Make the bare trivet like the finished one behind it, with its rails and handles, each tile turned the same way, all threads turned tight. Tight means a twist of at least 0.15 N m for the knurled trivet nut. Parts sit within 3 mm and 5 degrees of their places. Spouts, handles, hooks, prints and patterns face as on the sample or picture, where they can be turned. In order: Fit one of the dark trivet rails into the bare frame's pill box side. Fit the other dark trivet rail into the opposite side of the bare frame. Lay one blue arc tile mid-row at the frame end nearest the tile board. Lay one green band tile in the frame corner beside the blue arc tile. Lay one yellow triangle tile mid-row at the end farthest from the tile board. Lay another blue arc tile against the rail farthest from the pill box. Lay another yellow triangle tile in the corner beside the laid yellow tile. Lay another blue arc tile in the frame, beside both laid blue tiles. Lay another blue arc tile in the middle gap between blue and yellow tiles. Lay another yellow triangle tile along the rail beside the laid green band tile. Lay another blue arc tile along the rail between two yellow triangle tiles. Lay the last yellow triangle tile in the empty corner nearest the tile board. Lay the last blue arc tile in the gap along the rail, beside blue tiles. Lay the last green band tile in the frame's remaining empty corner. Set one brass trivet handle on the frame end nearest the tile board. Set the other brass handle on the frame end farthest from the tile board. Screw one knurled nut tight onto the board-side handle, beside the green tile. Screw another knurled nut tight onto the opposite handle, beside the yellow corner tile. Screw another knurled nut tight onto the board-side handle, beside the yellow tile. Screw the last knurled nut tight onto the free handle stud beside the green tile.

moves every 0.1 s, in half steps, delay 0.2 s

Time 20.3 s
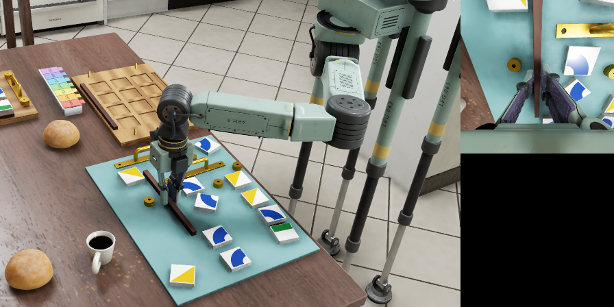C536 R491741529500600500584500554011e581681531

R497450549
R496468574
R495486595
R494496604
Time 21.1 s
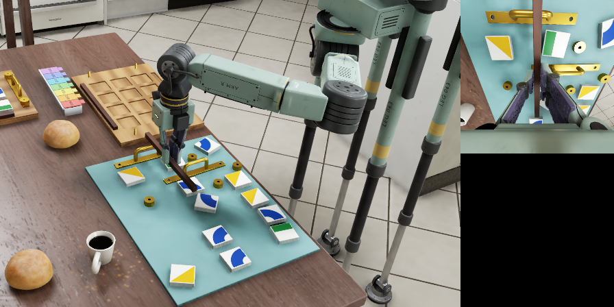C536 R489730558500600499584500554011e575674533

R494500610
R493500612
R494500610
R495500608
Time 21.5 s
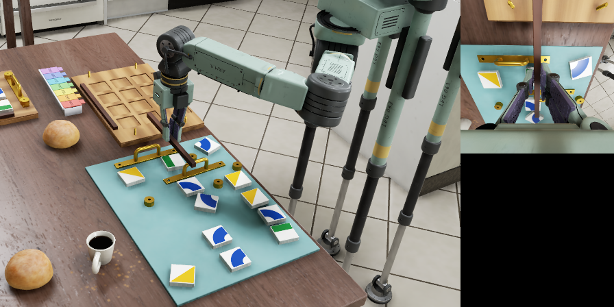C536 R487730584500600500584500554011e564671536

R495500608
R496500609502502501500
R495502608
R495502608
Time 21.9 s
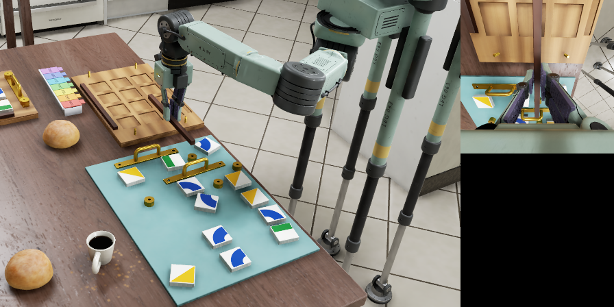C536 R486730603501600500584500554011e549669542

R494504610
R495506608
R495510606
R496512600
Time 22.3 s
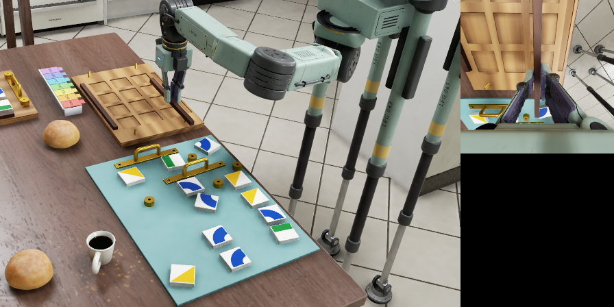C536 R484731629500600500585500553011e533667553

R496514589
R496518572
R495520548
R498518525
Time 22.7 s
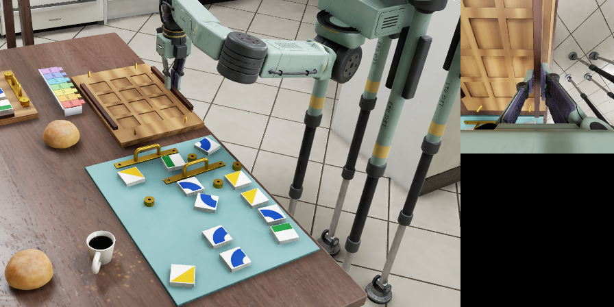C536 R484734646500600500585500553011e521667566

R501512509
R501506503
hold
hold
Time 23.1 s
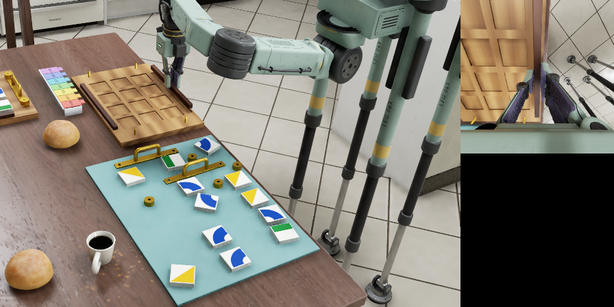C536 R483737651500600500585500553011e519668568

hold
R500500500
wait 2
R500502500
R501508498
R501510498e498512499
R501510498
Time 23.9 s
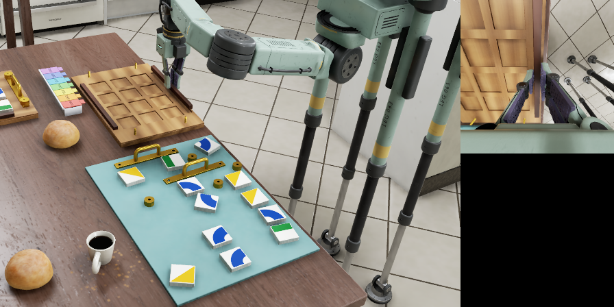C536 R483738651500600500585500553011e519669568

R500510500
R500510500
R500510500
R500508500
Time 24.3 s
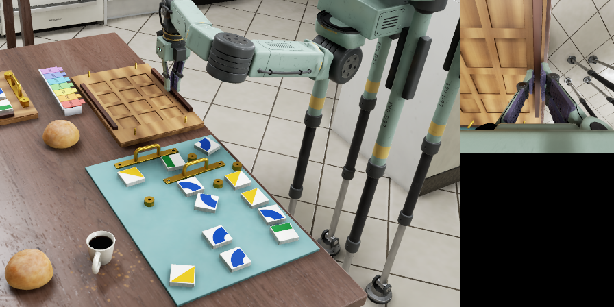C536 R483740650500600500585500553011e519671567

R500508500
R500506500
R500498500498500499500
hold
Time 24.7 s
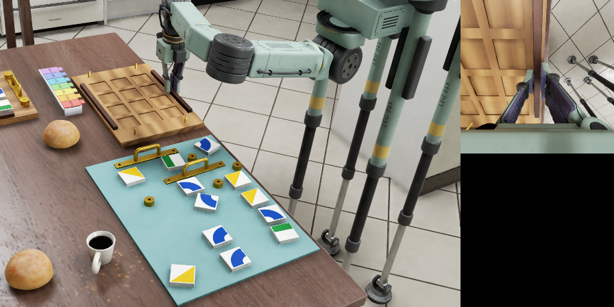C536 R483741651500600501585500553011e519671567

hold
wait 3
R503500499
R503498499
R503496499
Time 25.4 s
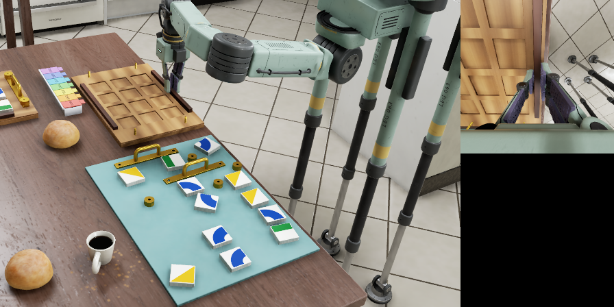C536 R483741651500600500585500553011e518671568

hold
R500500500
R499504502
R499506502500502500500
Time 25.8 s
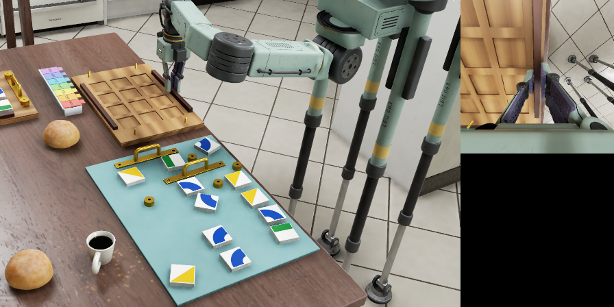C536 R483740650500600500585500553011e518670568

R500506500
R500508500
R500500500
hold
hold
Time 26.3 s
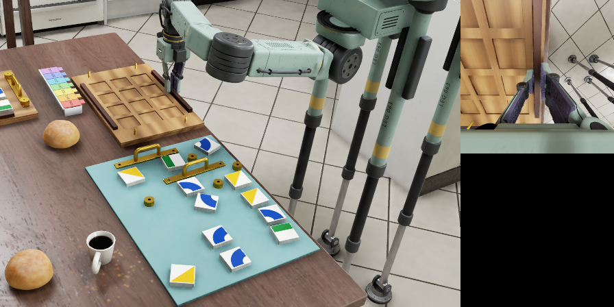C536 R483741651500600500585500552011e518671568

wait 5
R500500500502500501500
R500502500
R500504500
R500506500502500501500
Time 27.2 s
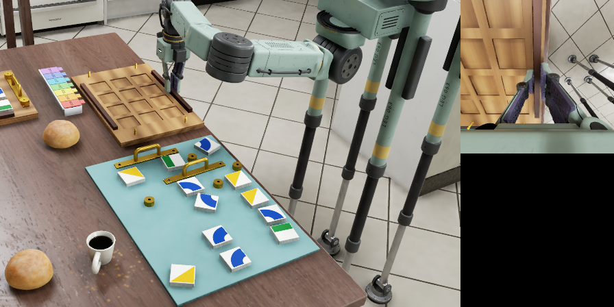C536 R483741651500600500585500552011e518671568

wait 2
R500502500
R499498502500500500500
hold
R499500502
R500504500502500501500
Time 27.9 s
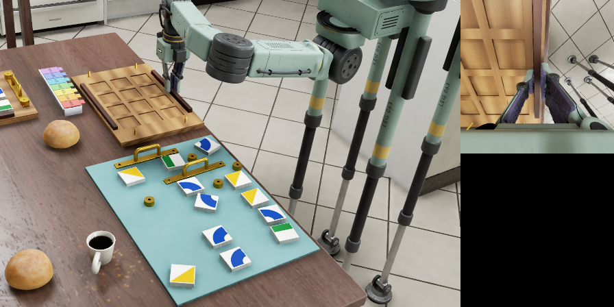C536 R483741651500600500585500553011e518671568

R500506500
hold
hold
R500502500500500500510
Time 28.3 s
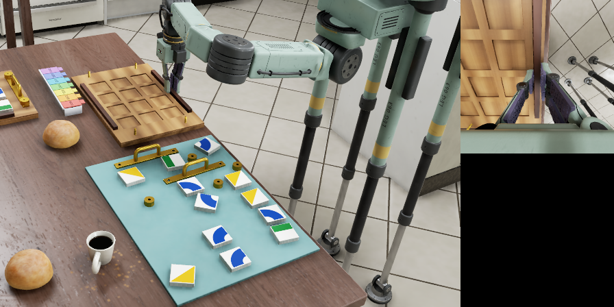C536 R483741651499600501585500553011e519671567

R500502500500500500506
hold
hold
R501494498
R501482498
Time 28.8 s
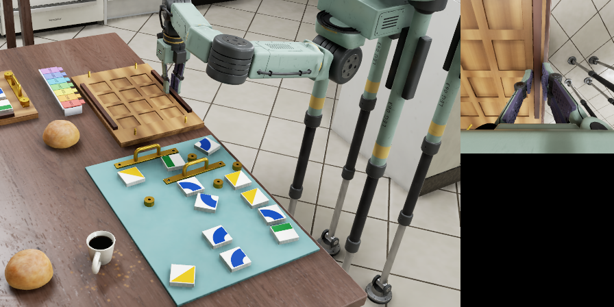C536 R483741651499600501585500553017e519671567

R501470487
R506464466
R511464435
R516470409
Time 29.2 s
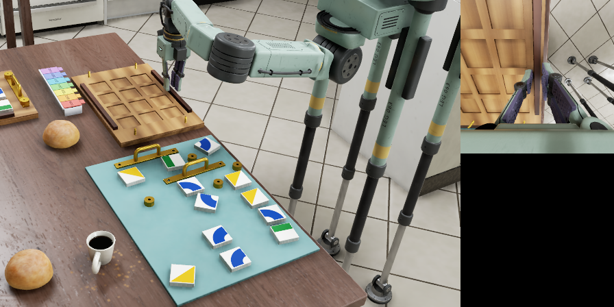C536 R483737649499600501585500553017e521669565

R519480395498500499540
R520488389498500499540
R518492387498500499540
R518494387499500497538
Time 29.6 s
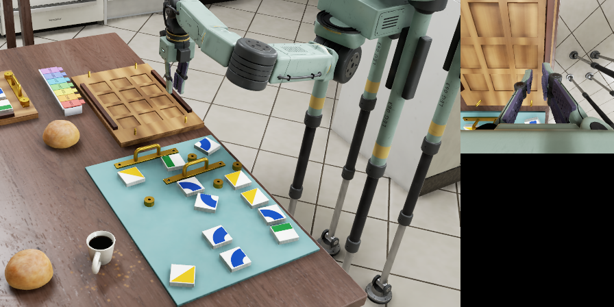C536 R488731628499600501585500553022e537667551

R518496387
R520498387
R521500385
R520500387
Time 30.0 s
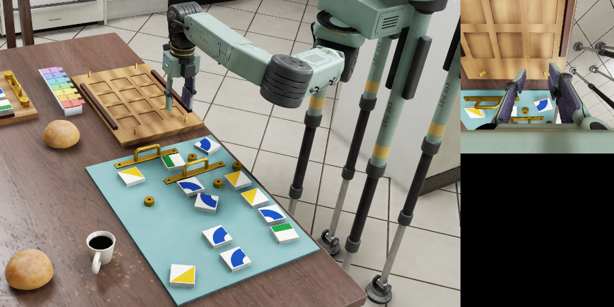C536 R492730604500600501585500552055e556669539

R518502387
R518500387
R518500388
R520500383e573516487
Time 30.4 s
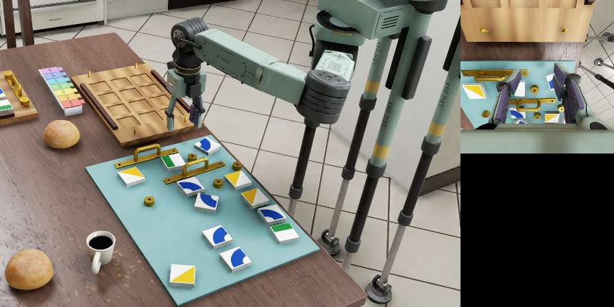C536 R496731584500600501585500552060e574672533

R519502385498500499500e565516490
R520500389e554514494
R517506401
R514518417
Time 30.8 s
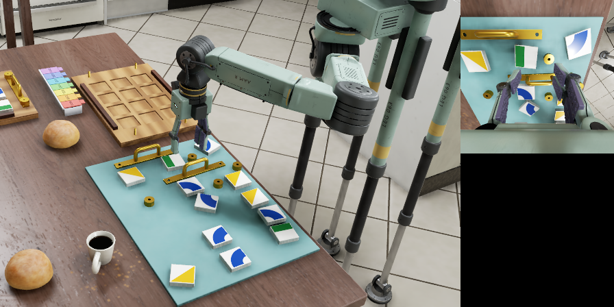C536 R500731560500600501585500552060e587675531

R508528443
R503532471
R501526492
R501516498
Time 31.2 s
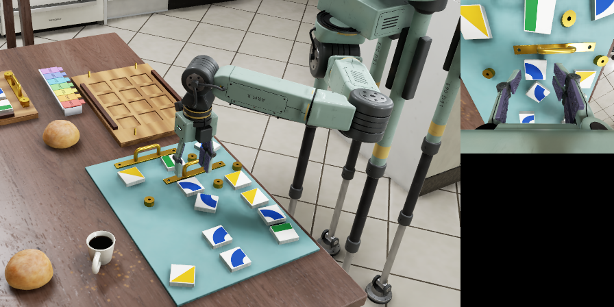C536 R503735545500600501585499552060e592679531

R500506500
R500502500
hold
hold
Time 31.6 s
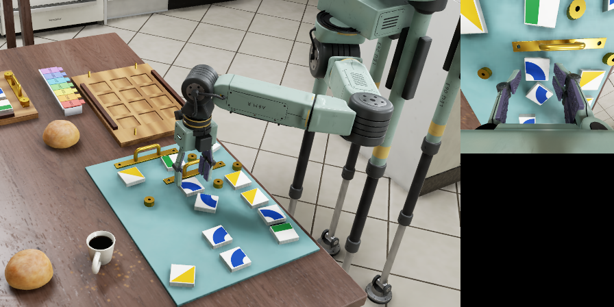C536 R503737544500600500585500552060e592680531

hold
R499510502
R499522502
R500526500
R500520500
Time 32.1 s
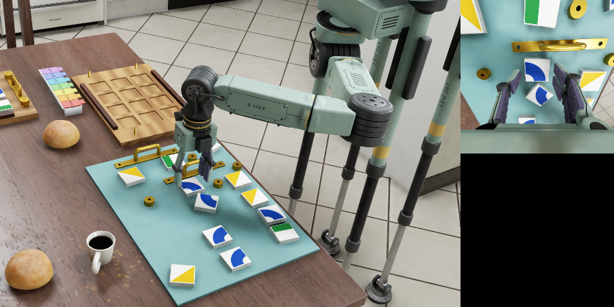C536 R503740545500600500585500552060e592681531

R500512500
hold
hold
R500500500500500500485
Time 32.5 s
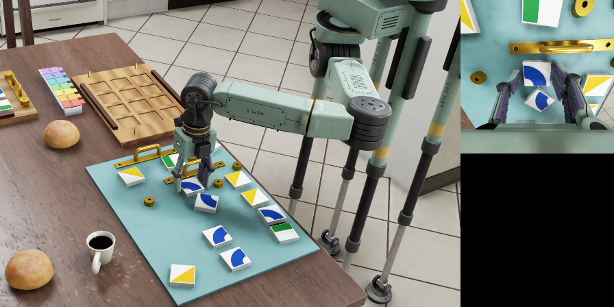C536 R503743545500600500585500552060e592682531

hold
hold
hold
hold
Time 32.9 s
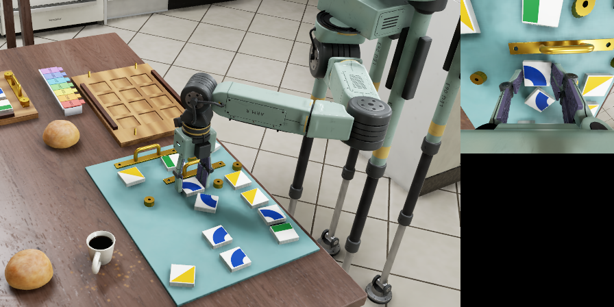C536 R503743545500600500585500552050e592682531

hold
R500500500500500500493
R500500500500500500504
R500498500
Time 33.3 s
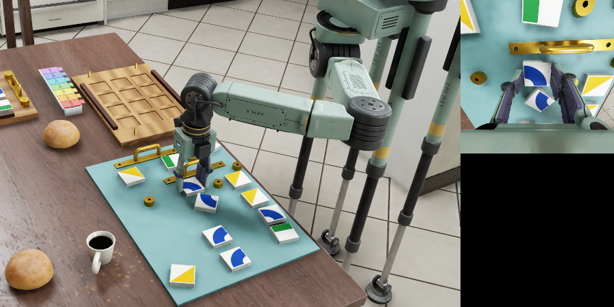C536 R503743545500600500585500552049e592682531

R500488500
R499472502
R498450506
R493438517
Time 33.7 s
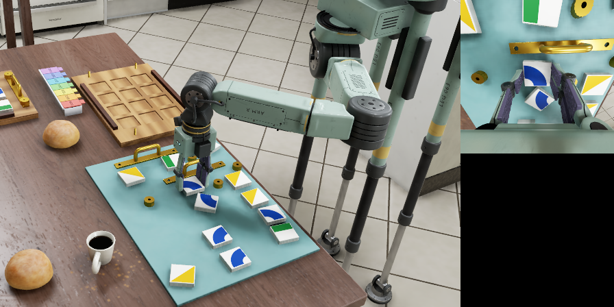C536 R503739545500600500585500552049e592681531

R484450539
R473474565
R462492586
R457498599
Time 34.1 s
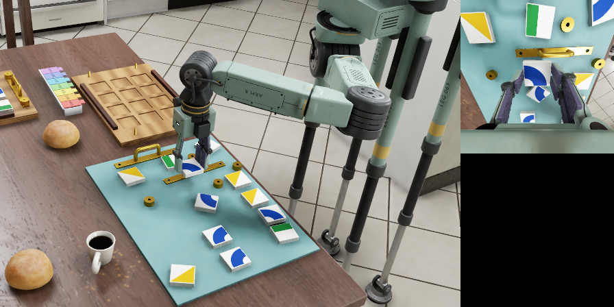C536 R499730554500600500585500552049e588675531

R455500609
R455500609
R453500608
R453500610
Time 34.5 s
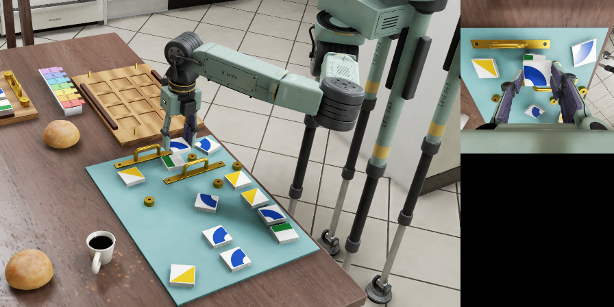C536 R489730576501600500585500552049e571672534

R454500607
R455500609
R456500607e411500543
R458502602
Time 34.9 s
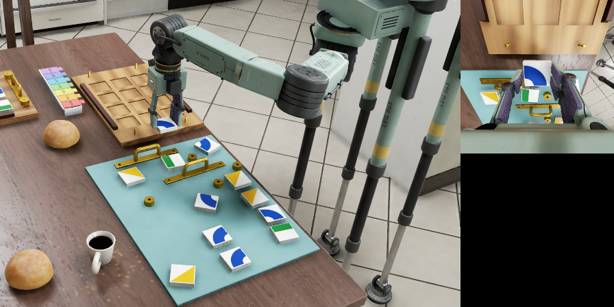C536 R480730598501600500585500552049e552670541

R463510584
R472522562
R486530535
R494532515
